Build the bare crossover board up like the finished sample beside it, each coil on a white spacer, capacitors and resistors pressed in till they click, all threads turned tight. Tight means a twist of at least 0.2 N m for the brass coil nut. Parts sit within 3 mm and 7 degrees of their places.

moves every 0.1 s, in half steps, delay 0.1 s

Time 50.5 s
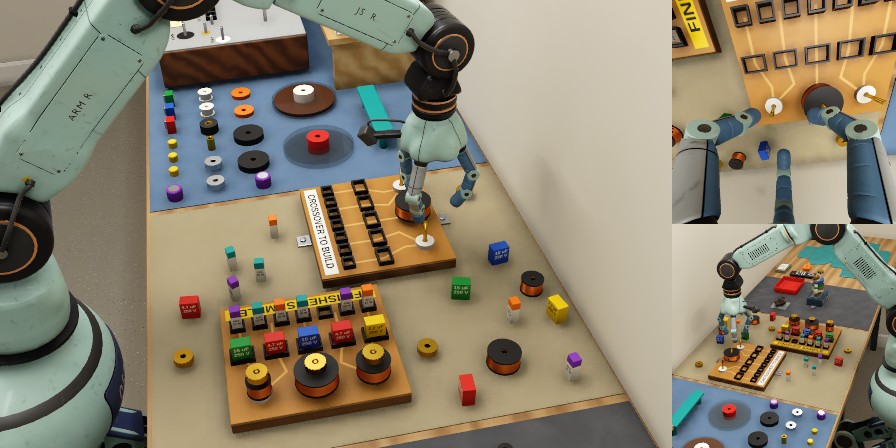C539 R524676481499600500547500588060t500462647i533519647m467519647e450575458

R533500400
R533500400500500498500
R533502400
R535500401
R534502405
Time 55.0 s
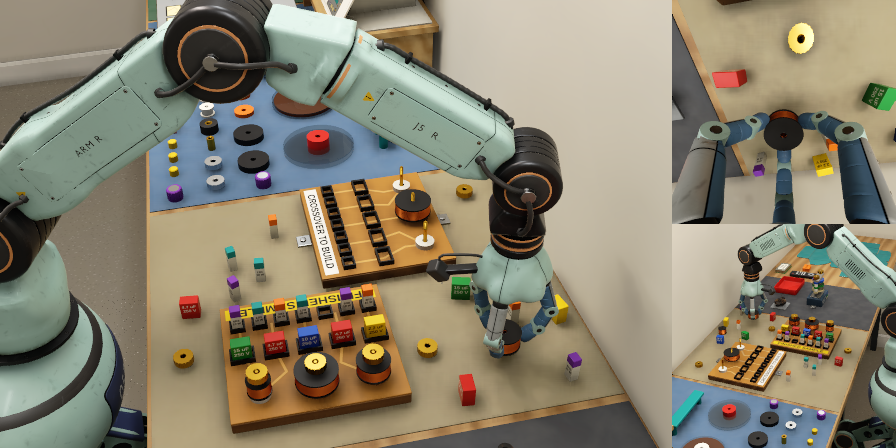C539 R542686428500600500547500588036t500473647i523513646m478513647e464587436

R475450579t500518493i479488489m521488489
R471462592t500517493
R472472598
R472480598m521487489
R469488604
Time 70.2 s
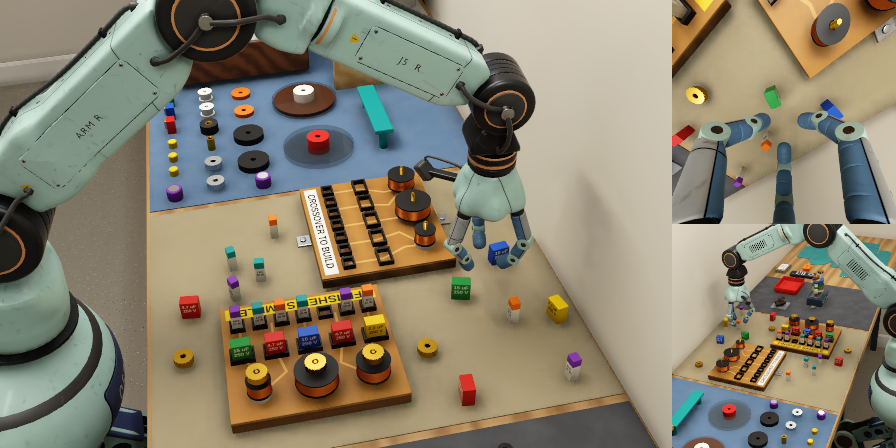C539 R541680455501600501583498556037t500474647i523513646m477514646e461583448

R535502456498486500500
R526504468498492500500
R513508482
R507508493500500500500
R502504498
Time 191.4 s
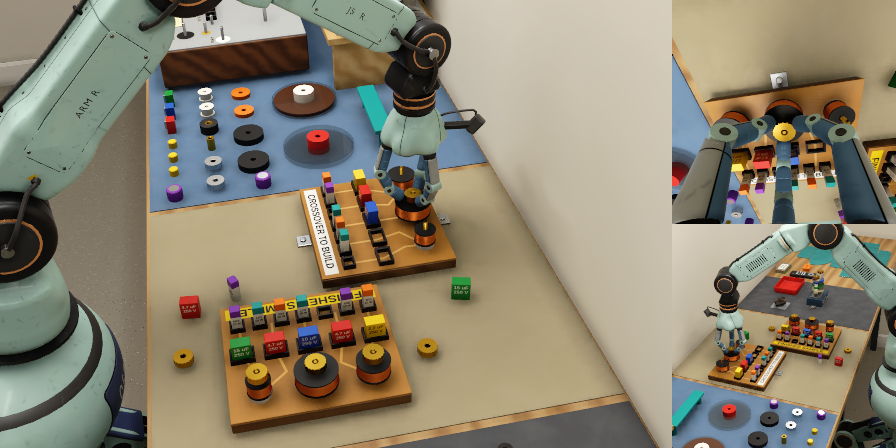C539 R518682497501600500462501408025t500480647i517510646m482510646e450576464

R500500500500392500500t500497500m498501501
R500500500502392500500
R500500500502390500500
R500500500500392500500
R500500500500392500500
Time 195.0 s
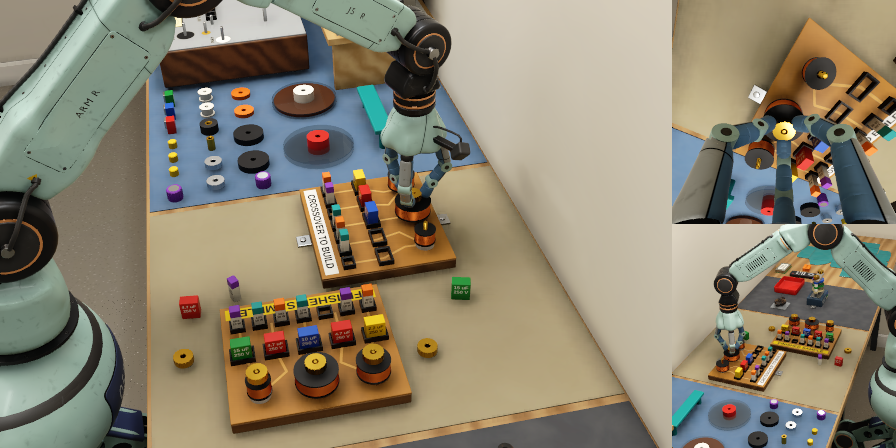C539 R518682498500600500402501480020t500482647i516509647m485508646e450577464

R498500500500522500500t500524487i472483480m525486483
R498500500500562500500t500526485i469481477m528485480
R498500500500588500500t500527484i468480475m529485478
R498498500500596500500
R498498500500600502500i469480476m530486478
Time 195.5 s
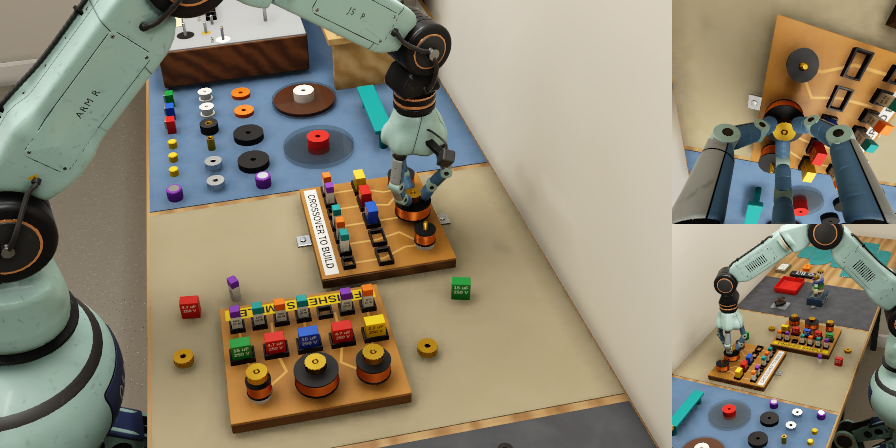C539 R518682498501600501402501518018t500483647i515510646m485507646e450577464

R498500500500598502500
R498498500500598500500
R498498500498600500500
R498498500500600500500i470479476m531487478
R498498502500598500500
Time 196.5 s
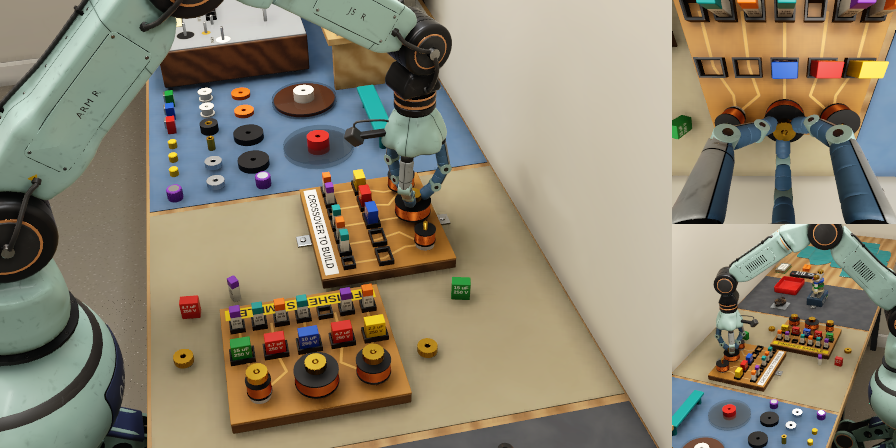C539 R519682497501600500540500592017t500483646i515509646m485507646e450577464

R498498502500554500500i470478475m531487478
R498498502500554500500
R498498502500554500500
R498498502500554500500
R497498504500554500500
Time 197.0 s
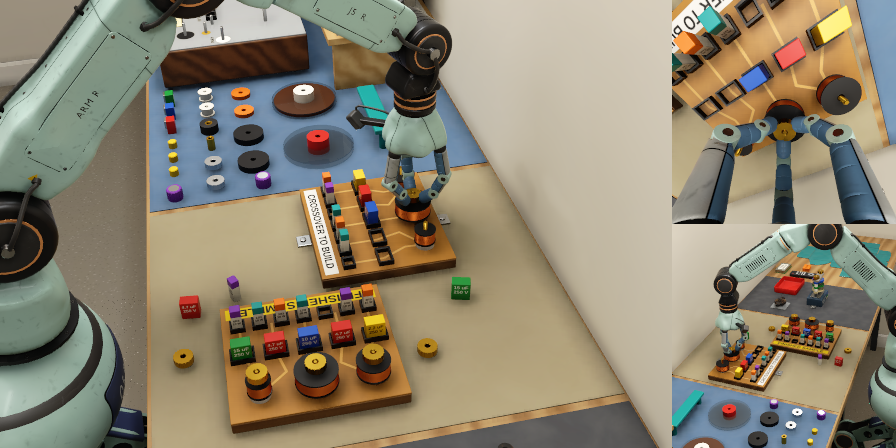C539 R518683497500600500580500560017t500483646i515509646m486508646e450577464

R497498504500554500500
R500498502500554500500
R500498502500552500500
R499498504500554498500
R499498504500554498500
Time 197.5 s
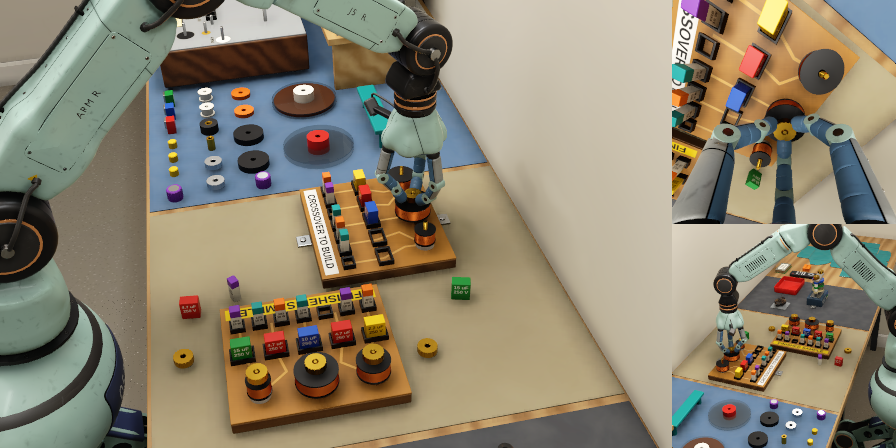C539 R518683497500600500600500509018t500483646i516507646m487509646e450577464

R500498502500554500500i467483475m529483478
R502498500500554500500i467493479m526477478
R504496501500554498500i467500482m522472478
R504496503500552498500i466504483m519469479
R506496501500552498500t501524486i466505482m518467478
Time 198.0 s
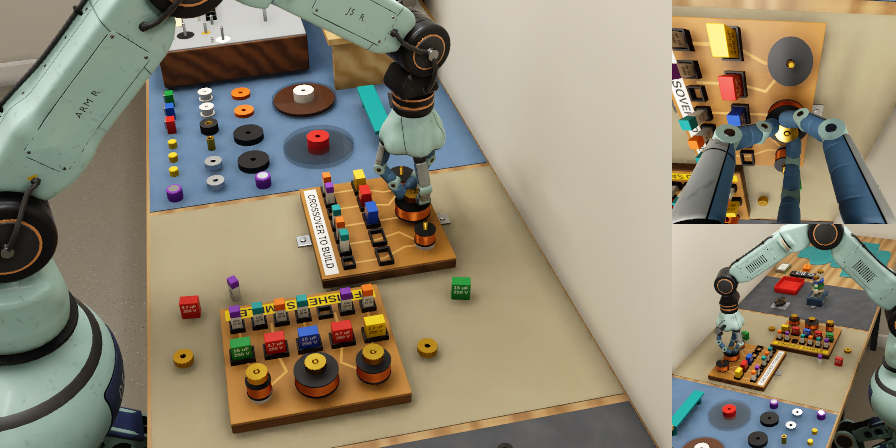C539 R518683497500600500594500465017t500486645i516493643m493518644e450577464

R506496501500554498500t501524485i465506481m517466478
R504496501500554498500t501524485i464507481m518465477
R504498499500554500500t501524485i464508481m518465477
R502498498500554500500t501524485i464509481m519464476
R503498496500546498500t501524485i463510481m519463475
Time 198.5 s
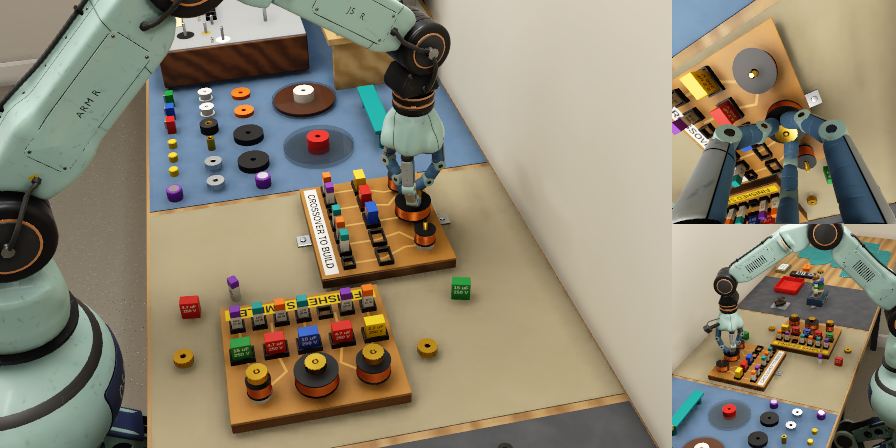C539 R518683498500600500566500425016t500486645i515495643m490516645e450577465

R501498496500532498500t502524485i463511481m519462475
R500500500500490500500t502524485
Rt502524485m519462474
Rt502524485i463511481
Rt502524485i464510481
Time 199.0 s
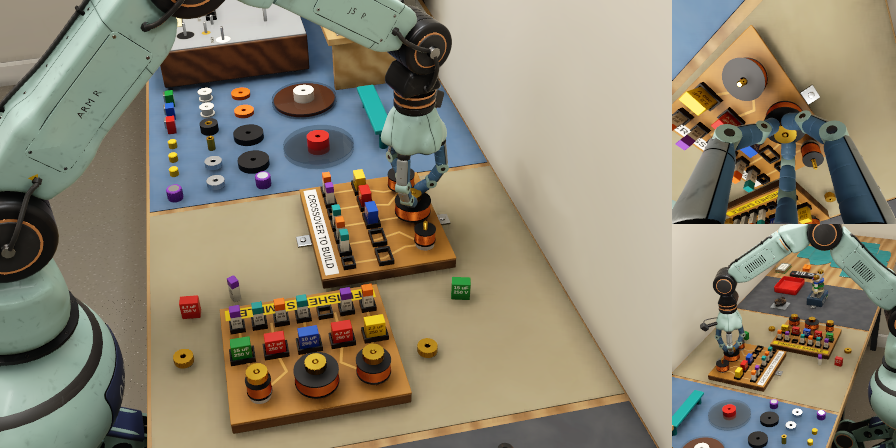C539 R518683498500600500556500417016t500486646i514498644m486514646e451577465

Rt502524485
R498500500500500500500t502523486i465502479m528470473
Ri474479477m529503486
Ri477476478m523508491
Rt500517489m523506490
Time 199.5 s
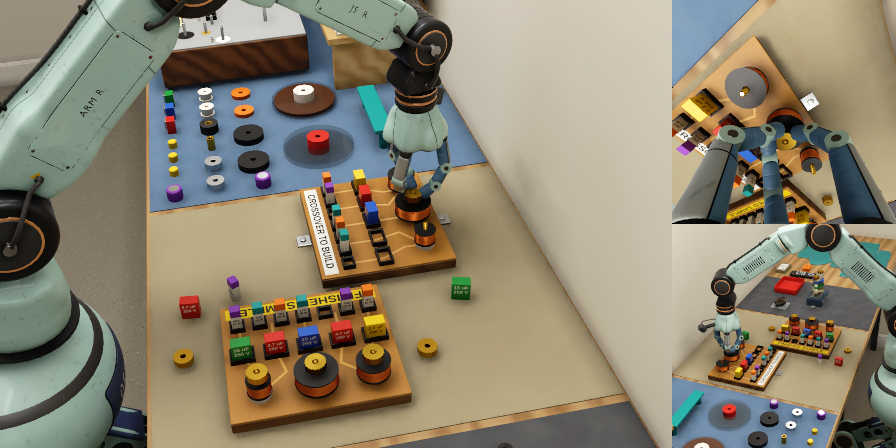C539 R519683500501600500557500418009t500492642i506513644m490487636e451578466

R493498484i476484480
Rm523504489
Rt500516490
Rt500510494i484492488m516505493
Rt500498501i498501499m502512503
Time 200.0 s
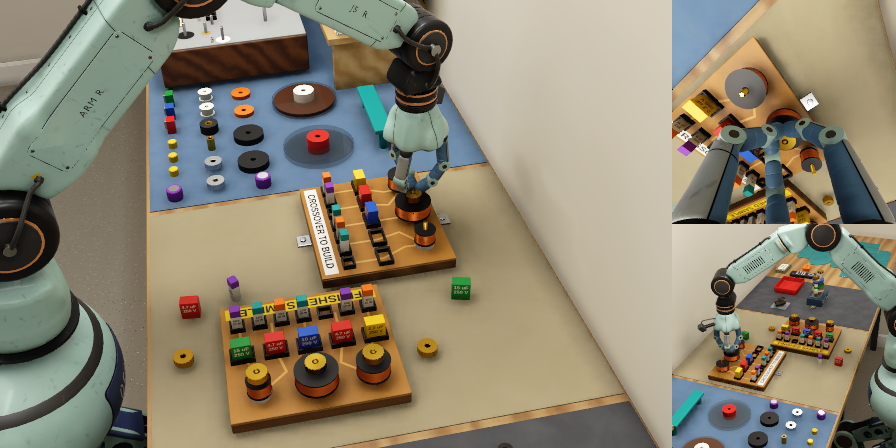C539 R519683500501600501557500418003t500493642i507502642m491488638e451577465

Rt500486504i511509504m488514507
Rt500483503i516514504m486522507
Rt500486502i516514503m487522506
Rt500493501i510510501m490521506
Ri502502500m496512502
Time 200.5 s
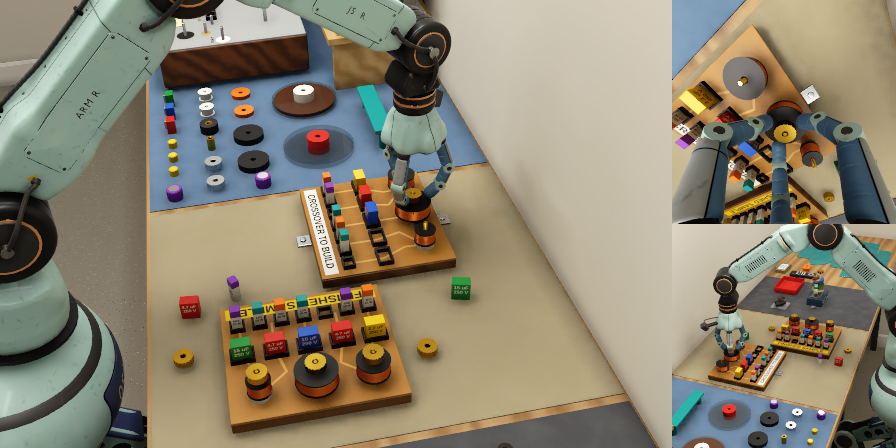C539 R519682498501600500556500417035t500476646i524514647m477509645e450577465

Ri497498500m500503501
Rm502499500
Rm503498500
Rm502498500
hold
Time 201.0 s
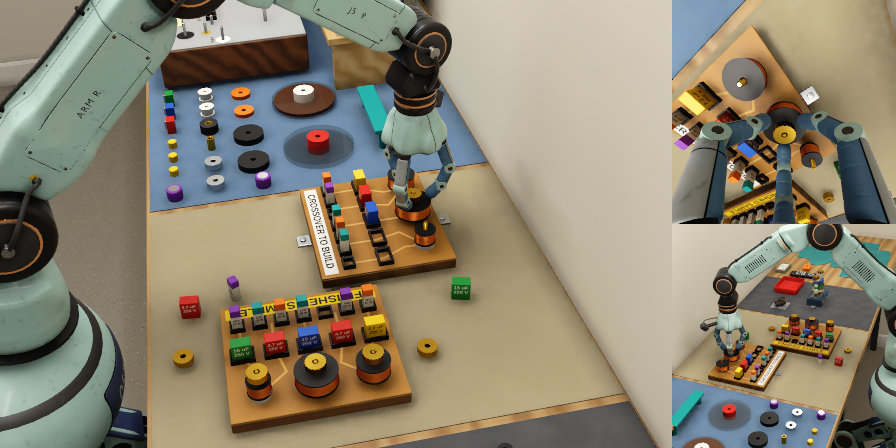C539 R519683498501600500556500417036t500474647i522513647m477513647e451577465

Rm501499500
hold
Rm501500500
hold
R497500495500498500500
R495498493502488502500
R497498495502460502500
R498500498502430500500
R500500500500418500500
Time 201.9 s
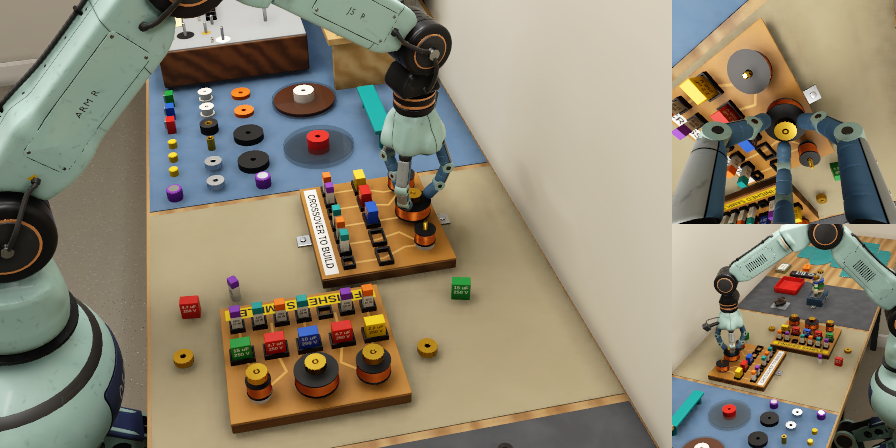C539 R518682497500600501567501426035t500474647i522513647m478513647e450577464

R500500500500414500500
R500500500502416500500
R500500500502420500500
R500500500500450500500
R500500500500482500500
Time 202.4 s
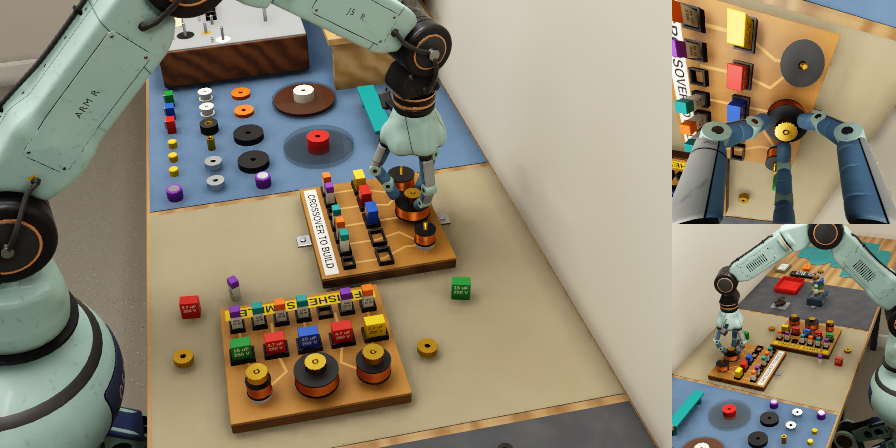C539 R518682497500600501600500495035t500474647i522513647m478513647e450576464

hold
hold
R502500500500496500500
R502502502500492500500
R502502502500494500500
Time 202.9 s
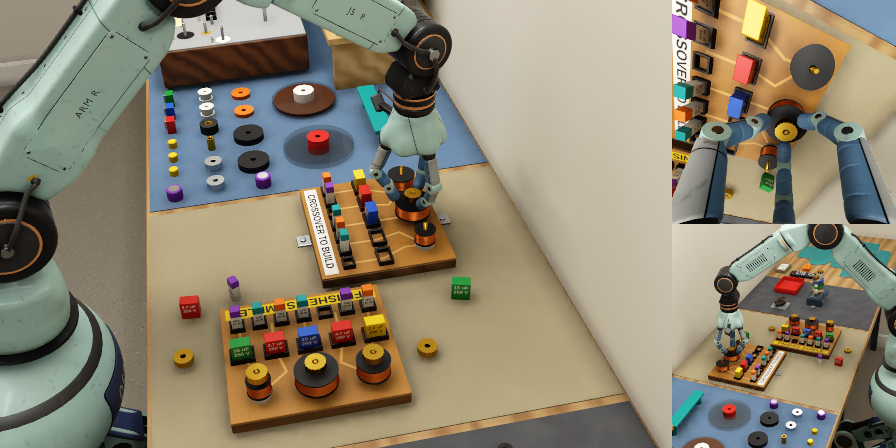C539 R518682497500600501600500504035t500474647i522513647m478513647e450577464

R500500500500496500500
hold
hold
hold
Rt500512500i490494500m510494500
Rt500506498i492495497m508495497
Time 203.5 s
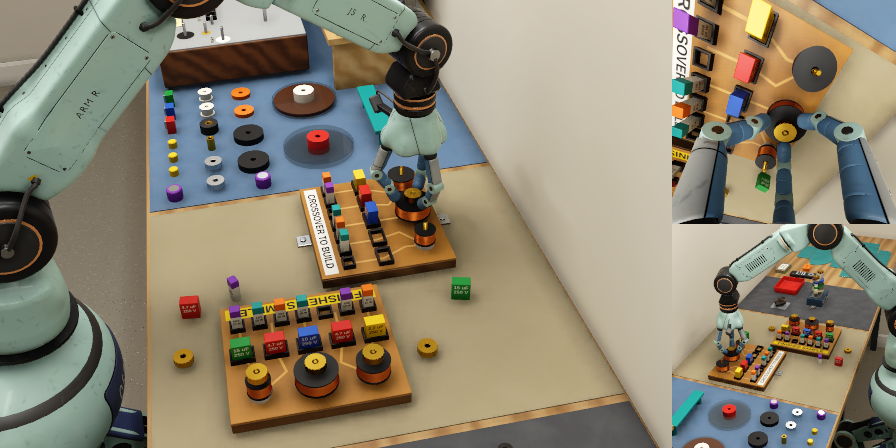C539 R518682497500600501600500508034t500475647i522513647m478513647e450577464

Rt500503500i497498500m504498500
Rt500504499i495497498m506497498
Rt500515494i482490490m518490490
Rt500523488i471484481m529484480
R500500500500506500500t500524485i469482476m532482475
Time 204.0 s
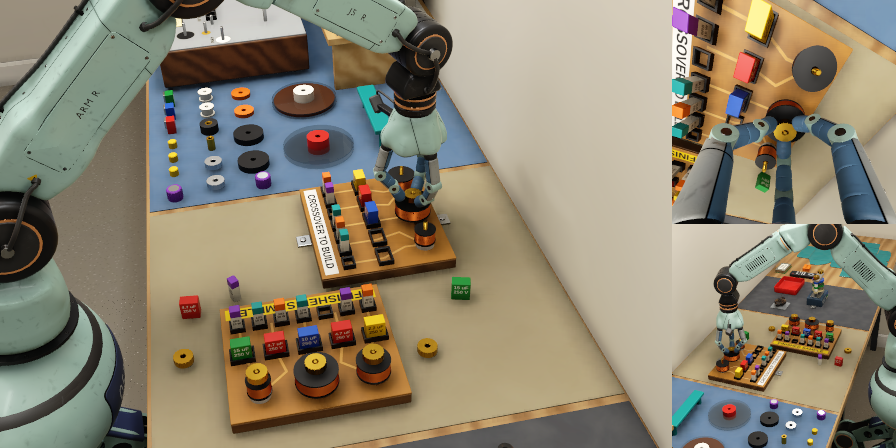C539 R518682497500600501600500507020t500483646i516509646m484509647e451577464

R500498502500516500500i469482477m531483477
R500498502500524500500t500523486m530483477
R502498502500528500500i468483477
R502498502498528500500
R502498502498528498500i467486476m528481477
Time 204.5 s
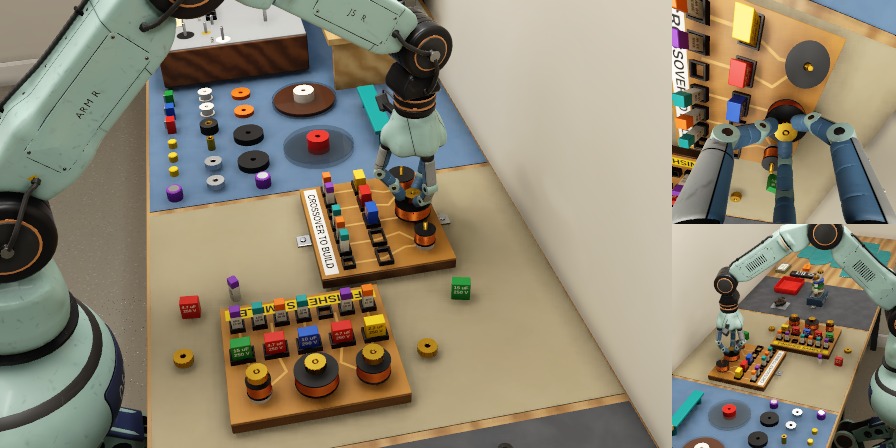C539 R518683497499600501600501492018t500484645i517507646m487510646e451577464

R502498502500528498500
R500498500500530500500t500521488i470490480m525480480
R500498498500530500500t500515492i475495487m519482486
R500498500500528500500
R500498500500528500500t500518490i471496484m521478482
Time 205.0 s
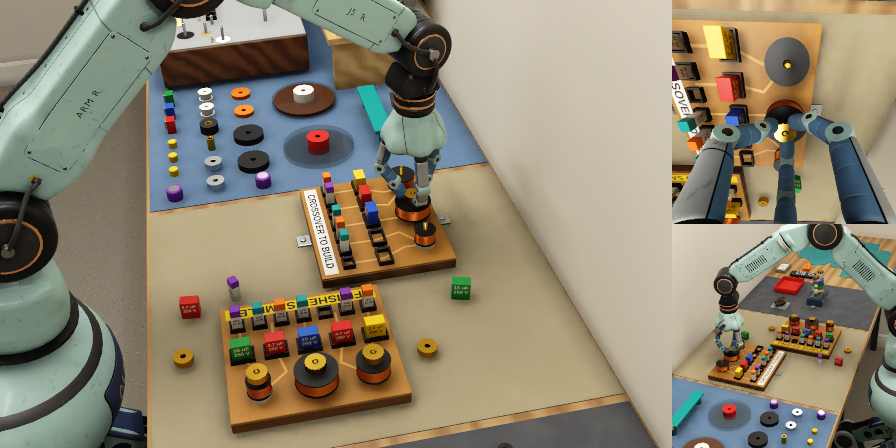C539 R518683497500600500594500466017t500484645i517504645m487512646e450577464

R500498498500528500500t500520488i468495481m523476479
R500498498500524500500t500523486i465495478m525473476
R500498498500516500500
R500498498500512500500i464498479m524471477
R500496498500510500500m523470477
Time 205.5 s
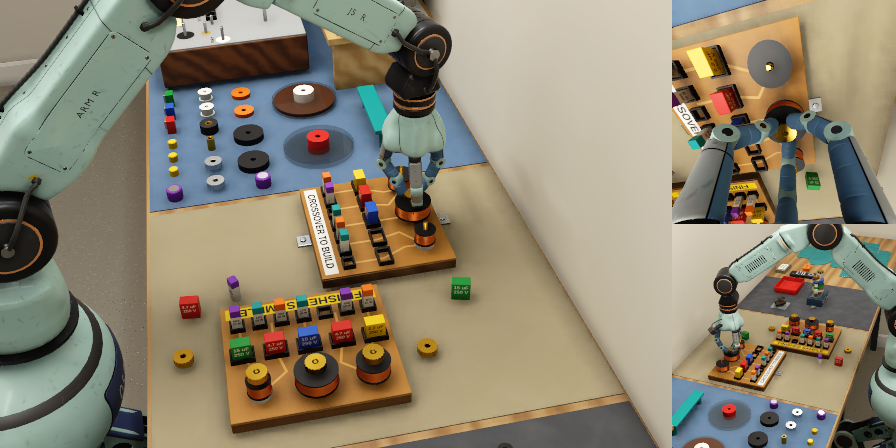C539 R518683498500600500584500446017t500485645i517502645m489514645e451577464

R500496498500510500500t501522487i464500479m522469477
R500500500500500500500
Rt501522487i464502479m521467476
hold
Rt501522487i463503479m521466476
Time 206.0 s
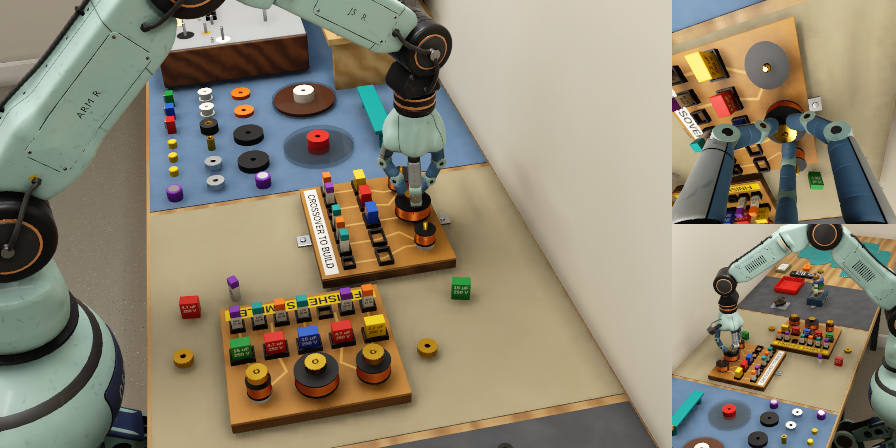C539 R518683498500600500583500444017t500485645i516502645m488514646e451577465

hold
Rt501519489i467499481m523471477
Rt500508496i485500494m511488493
Rt500499500i501500500m500501500
Rt500497500i502501500m498501500
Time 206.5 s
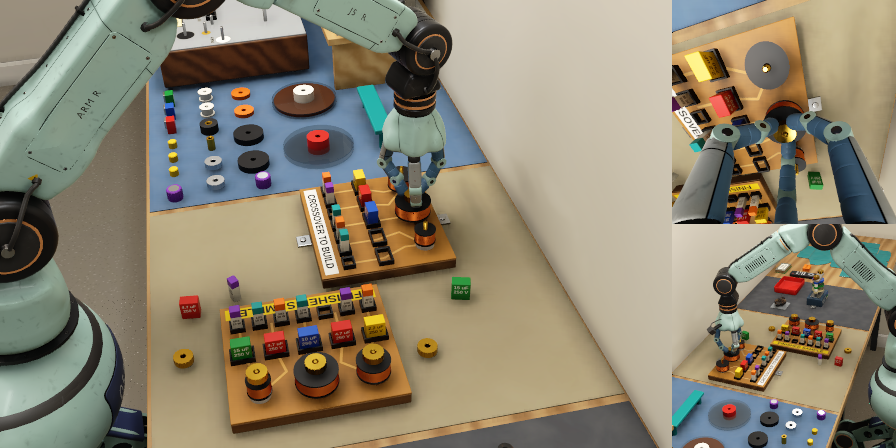C539 R518683498500600500583500444018t500484645i516502645m488514646e451577465

Rt500496500i503503500m496501500
Rt500496500i502503500m496501500
Rt500498500
Ri501501500
Rt500499500i501502500m498500500
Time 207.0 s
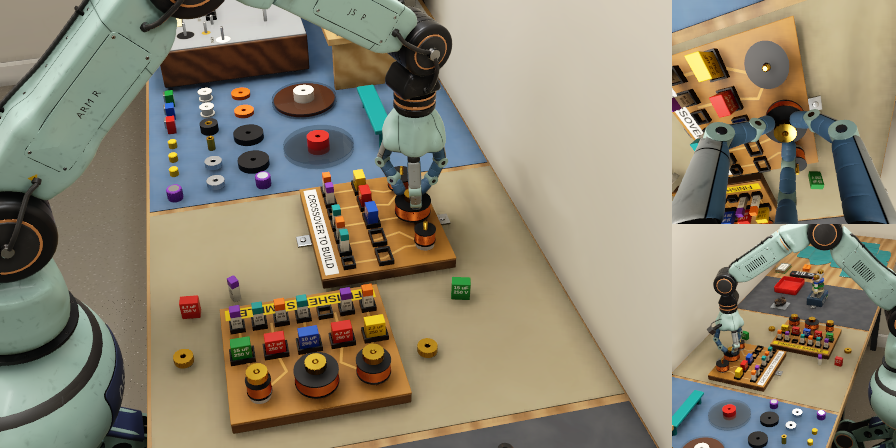C539 R518683498500600500583500444027t500479645i521505645m484517646e451577465

R500490500t500498501i501504501m497498500
R500478498t500497501i500505501m497497500
R499472482500494500500i500505501m497497500
R499470459500486500500
R501476431500470500500
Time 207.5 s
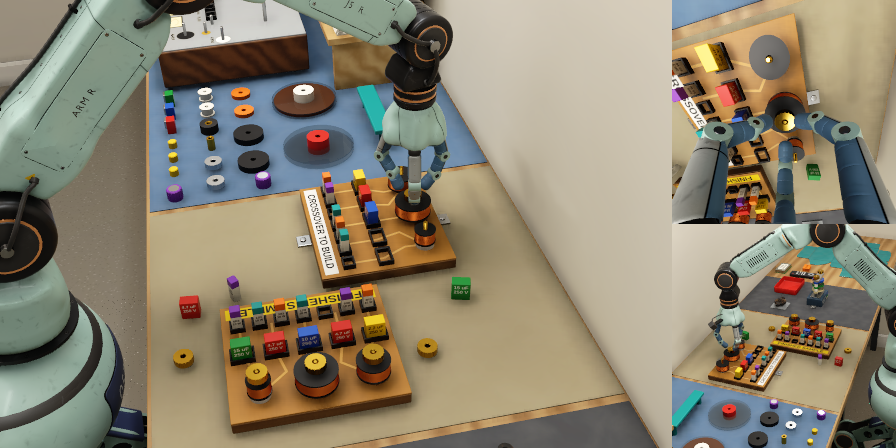C539 R518678495500600500584500446031t500477646i521510646m480513646e449575463

R499490408500450500500t500499500m499499500
R499498396500434500500i500501500
R500498388500424500500
R501500386500420500500
R500500388500420500500
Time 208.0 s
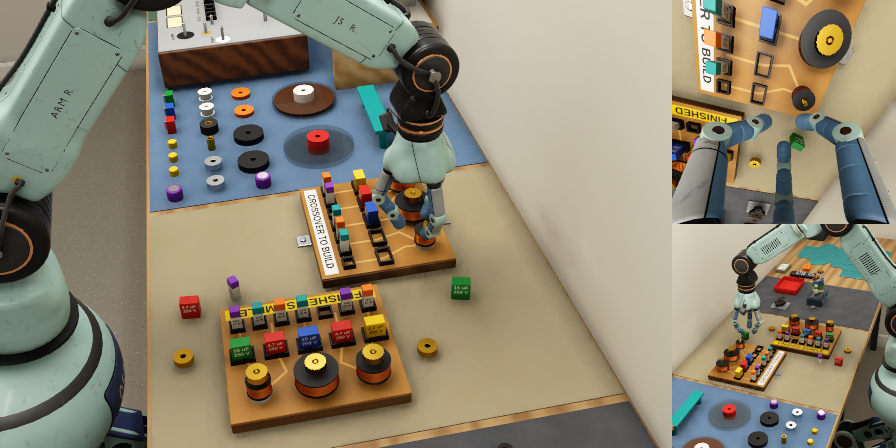C539 R518676468500600501600500499032t500476646i521512646m479512646e445569453

R500504390500420500500
R500506392500424500500
R500510402498434500500
R500514413498446500500
R501520431498464500500
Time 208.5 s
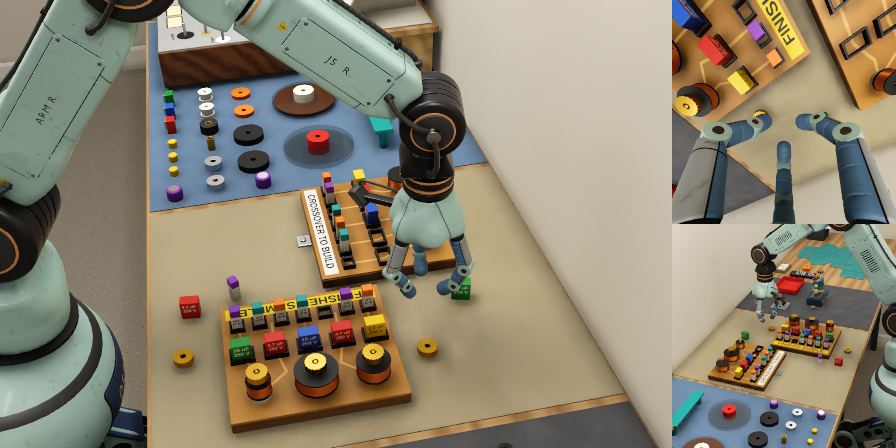C539 R518677440500600501579499562032t500476646i521512646m479512646e445568443

R499526449498480500500
R499526471
R500520488500498500500
R499512496
hold
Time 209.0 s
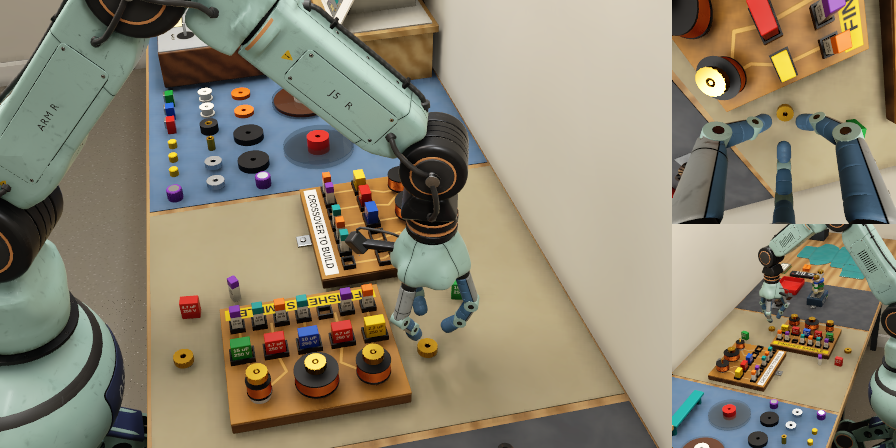C539 R518683430500600501570499572032t500476646i521512646m479512646e448570439

R500500500
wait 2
R502508500
R502518500
R502530502
R501538504
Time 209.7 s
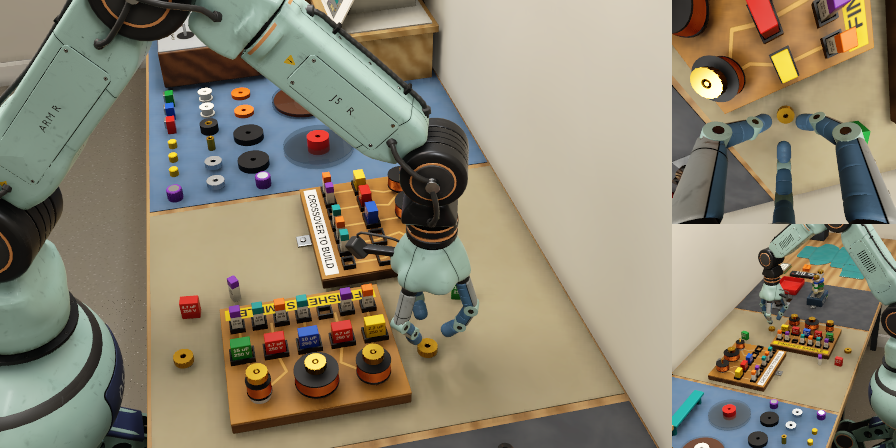C539 R518685430500600500570500572032t500476646i521512646m479512646e449571438

R502538502
R502532500
R502522500
R500514500
hold
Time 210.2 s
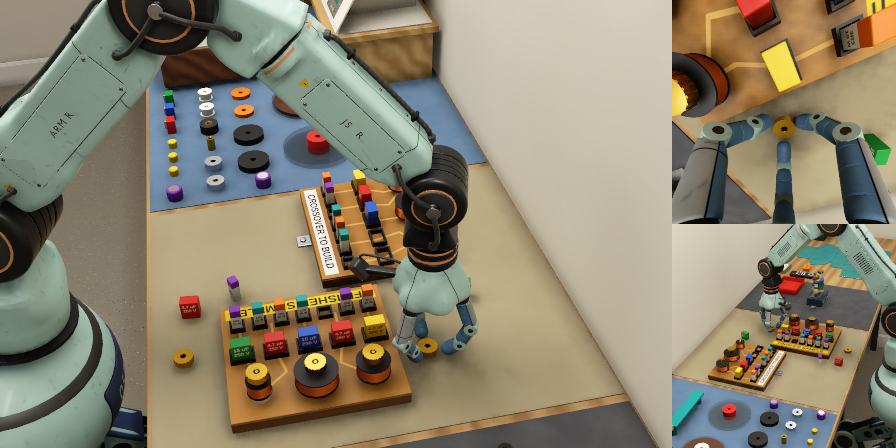C539 R519694430500600500570500572032t500476646i521512646m479512646e453575438

R500502500
hold
hold
Rt500504500i496498500m504498500
hold
Rt500504500i496498500
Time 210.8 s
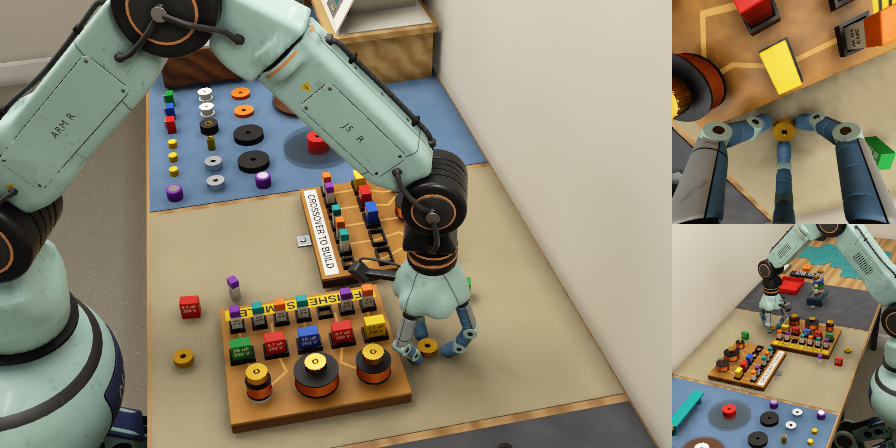C539 R519695430500600500570499572031t500476646i520512646m479512646e454575438

Rt500504500i496497500m504498500
Rt500504500i496497500
Rt500499500i500500499m504498500
Rt500502499i496498498m502498499
Rt500506497i491495495m507496496
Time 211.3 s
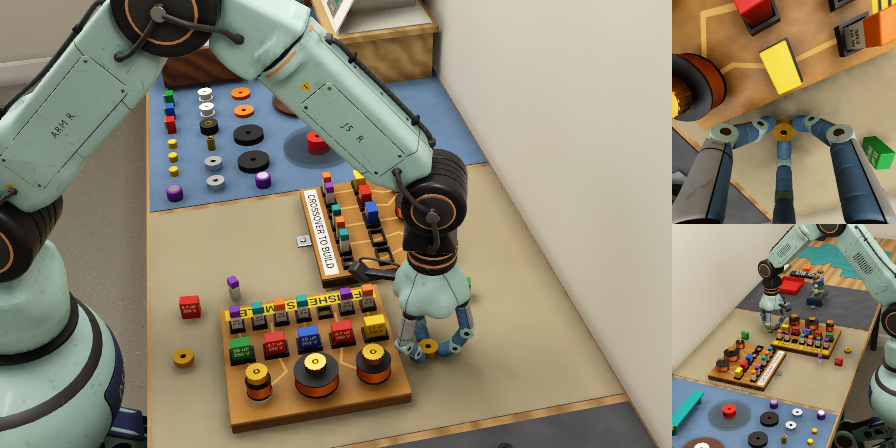C539 R519695430500600500570499572022t500481647i517510647m484510647e454575438

Rt500509496i489494495m508495495
Rt500508497i491494496
R500498500
R500490500
R500480502
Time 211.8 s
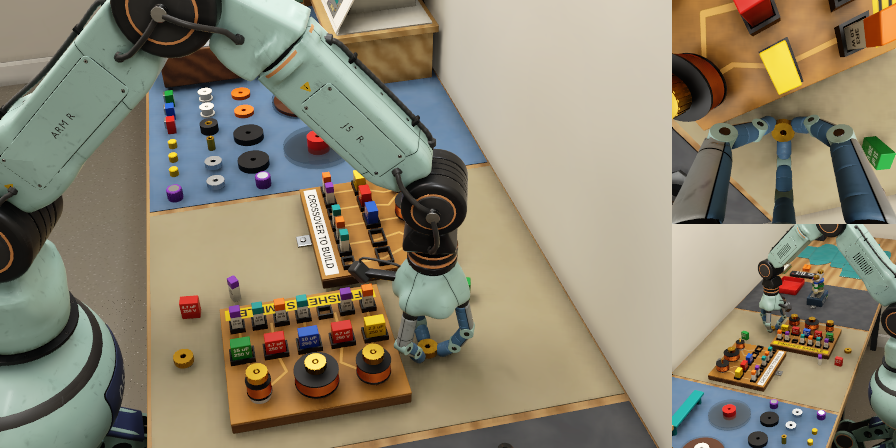C539 R519695430500600500570499572020t500481646i515509646m485509646e454575438

R499464508500496502500
R499452516500490502500
R499444536500474500500
R497444558500456500500
R498452575500436500500
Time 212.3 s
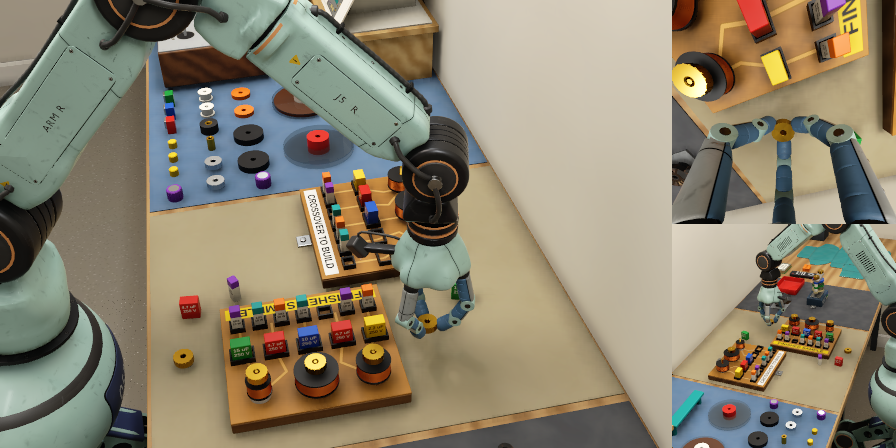C539 R518685434500600500562500578020t500481646i515509646m485509646e449571440

R498464585500418500500
R498476589502412500500t500508496i492493495m507495496
R498484589502412500500t500509496i490492495m509494496
R496490589502412500500t500511496i489491494m510493495
R495494591502412502500t500511495i488491493
